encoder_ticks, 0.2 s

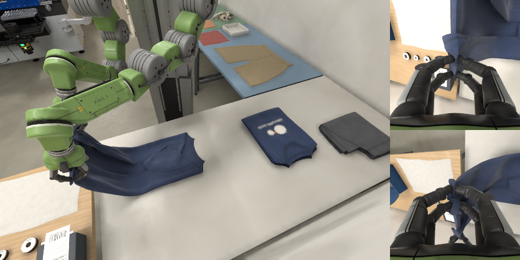R joints 3 -30 57 105 106 150 -6, 435 -277 283, 28 -20 -94, -37 88 -30, 0, tips 18 -10 145, 18 6 143, -18 7 144, -18 -10 145. L joints -30 43 37 21 49 -107 2, 613 -188 284, 4 -32 -95, -44 84 -30, 1, tips 18 9 144, 18 -8 144, -18 -10 145, -18 8 144. Torso joints 838. Base. Camera 833 235 817, -63 -6 -78, -8 100 -1
2087,1707,2696,3242,3252,3756,1975,0,18,-10,145,18,6,143,-18,7,144,-18,-10,145,1709,2538,2466,2284,2607,828,2070,1,18,9,144,18,-8,144,-18,-10,145,-18,8,144,838,0,0,2048

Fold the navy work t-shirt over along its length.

2076,1702,2701,3244,3242,3759,1979,0,19,13,131,18,-25,123,-18,-25,123,-18,24,122,1713,2521,2484,2290,2614,820,2071,0,18,-14,131,18,25,123,-18,25,122,-18,-25,122,838,-19,41,2049
